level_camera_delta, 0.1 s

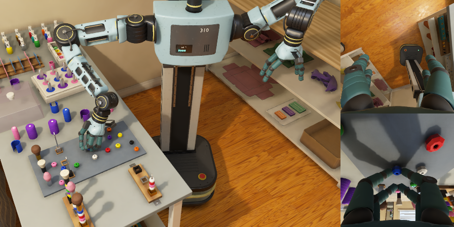R -300 1041 920, -41 87 -28, 57 1 -82, 15, tips 18 -16 130, 19 15 130, -19 9 128, -19 -7 128. L 427 715 995, 0 100 0, -99 0 -10, 112, tips 19 66 131, 19 -66 131, -19 -66 131, -19 66 131. Base. Camera 1076, 2 68 74, 100 -4 0

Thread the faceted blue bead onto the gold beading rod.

R521477484500502500485t500503500i500495499m500504502r500497502 L500500500500500500500 B500500500
